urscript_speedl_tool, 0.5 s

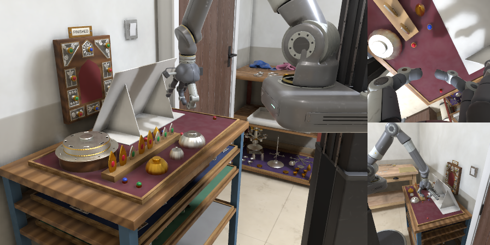R 11 368 1232, -2 100 5, -40 -5 91, 26, tips 0 -26 158, 30 125 157, 0 23 160, -30 125 157. Base. Camera 486, 0 34 94, 100 0 0

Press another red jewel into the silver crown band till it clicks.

speedl(in_tool([-0.223, 0.097, 0.083, 0.01, 0.08, -1.36]), a=5)
rq_move(211)
set_thumb([0.000, 0.000, 0.000])
set_index([0.000, 0.000, 0.000])
set_middle([0.000, 0.000, 0.000])
set_ring([0.000, 0.000, 0.000])
set_base([0.000, 0.000, 0.000])
